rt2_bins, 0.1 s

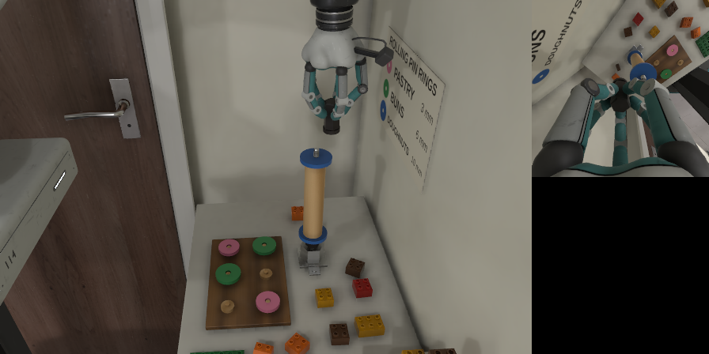R 636 257 1085, 4 3 -100, -99 16 -3, 22, tips 0 -19 146, 19 -7 146, 11 16 147, -11 15 146, -17 -5 146. Base. Camera 506 -479 1444, 1 82 -57, 100 -3 -3

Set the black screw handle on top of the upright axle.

0 121 120 128 126 130 132 243 128 128 128 128 128 128 128 128 128 128 128 128 128 128 128 128 128 128
